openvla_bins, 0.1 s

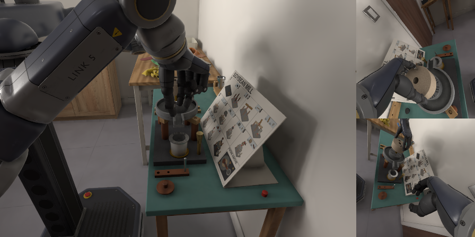R 1 -27 442, 1 86 51, 49 -45 75, 30, tips 14 25 124, 24 69 125, 7 70 125, -10 40 66, -21 39 59. L -9 -150 837, 0 88 48, -59 -39 71, 95, tips 15 8 124, 21 -103 125, 4 -100 126, -12 -96 123, -28 -98 106. Base. Camera 1301, -1 -86 -51

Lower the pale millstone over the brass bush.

128 128 128 128 128 128 79 128 128 128 128 128 128 128 128 128 128 128 128 128 128 128 128 129 127 128 129 129 211 128 128 128 128 128 128 128 128 128 128 128 128 128 128 128 128 128 128
